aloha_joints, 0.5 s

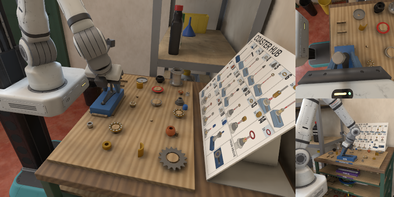R joints 33 16 126 31 59 38, 405 -105 916, 2 51 -86, 100 -4 0, 39. Torso joints 431. Camera 618 -668 1241, -11 84 -52, 99 16 4
[0.570, 0.275, 2.200, 0.541, 1.022, 0.669, 0.35, 0.431]

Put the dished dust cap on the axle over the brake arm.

[0.571, 0.191, 2.160, 0.507, 1.130, 0.739, 0.61, 0.432]
